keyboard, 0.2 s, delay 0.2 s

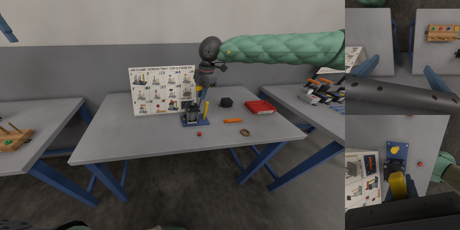R 147 305 508, 0 100 0, 44 0 -90, 17. L -599 55 466, 0 100 0, -99 0 10, 110. Base. Camera 503, 0 65 76, 100 0 0

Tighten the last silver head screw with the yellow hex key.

R> r7 w1 q11 x16
